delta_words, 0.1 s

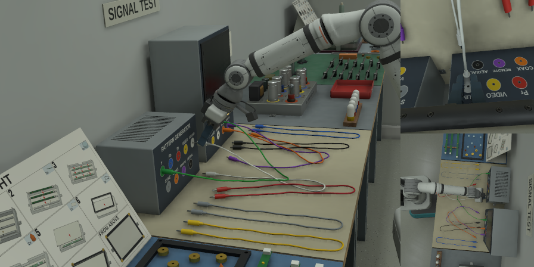R -27 516 1427, -48 86 18, -35 0 -94, 11. Camera 631, -2 33 94, 100 7 0

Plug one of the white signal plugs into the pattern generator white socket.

R left 8 away 3 tipaway 0 close 11
